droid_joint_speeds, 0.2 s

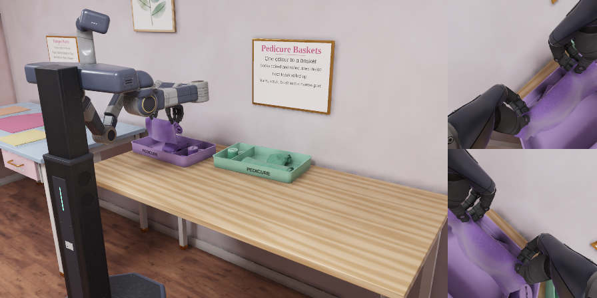R joints 7 89 -94 80 49 -72 78, 576 52 201, 9 3 -100, 99 7 9, 2, tips 17 39 124, 20 58 125, 4 55 125, -12 51 122, -27 52 110. L joints 7 41 1 91 16 -93 -18, 592 211 202, 8 -4 -100, -96 27 -8, 2, tips 16 -38 124, 22 -57 126, 4 -55 125, -13 -50 122, -28 -51 109. Torso joints 605. Base. Camera -1025 -1314 751, 79 52 -32, 54 -84 -2

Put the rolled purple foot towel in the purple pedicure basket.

[-0.24, -0.14, -0.05, -0.26, -0.05, 0.04, 0.09, 1.00, 0.000, 0.000, 0.000, 0.000, 0.000, 0.000, 0.000, 0.000, 0.000, 0.000, 0.000, 0.000, 0.000, 0.000, 0.000, 0.12, -0.09, 0.05, -0.16, 0.09, 0.14, -0.23, 1.00, 0.000, 0.000, 0.000, 0.000, 0.000, 0.000, 0.000, 0.000, 0.000, 0.000, 0.000, 0.000, 0.000, 0.000, 0.000, 0.005, 0.000, 0.000, 0.00]
